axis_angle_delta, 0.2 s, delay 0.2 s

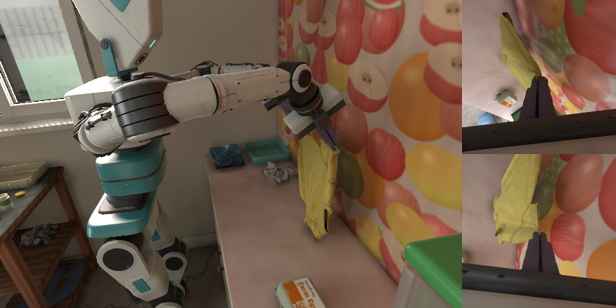R 638 -255 401, 55 32 -77, 81 -1 58, 3. L 640 30 354, 39 -60 -70, 87 -1 50, 2. Base. Camera 324 -884 701, 6 90 -43, 99 -10 -8

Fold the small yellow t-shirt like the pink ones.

right position: -4.4 0.5 -2.4; rotation: 0.12 0.56 -0.82 3.9; gripper: 0.0
left position: -2.6 0.4 -2.4; rotation: 0.05 0.06 -1.00 3.7; gripper: 0.0
base: 0.0 0.0 0.0
